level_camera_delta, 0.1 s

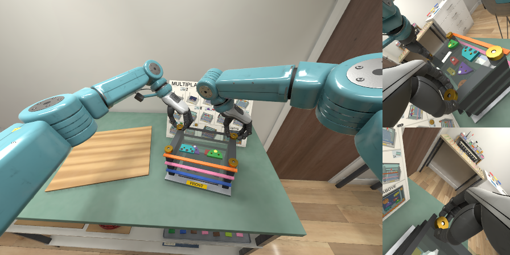R 164 340 369, 0 100 0, 99 0 -16, 23, tips 15 27 124, 24 64 125, 6 64 125. L -46 340 424, 1 100 0, -94 1 34, 23, tips 16 -27 124, 24 -64 125, 6 -65 125. Base. Head 4 39. Camera 507, 0 63 77, 100 0 0

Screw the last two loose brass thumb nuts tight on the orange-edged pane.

R501500499500500500485t501511498i499496498m500497499 L501500500500500501485t498489497i499506498m500505498 B500500500 E500500
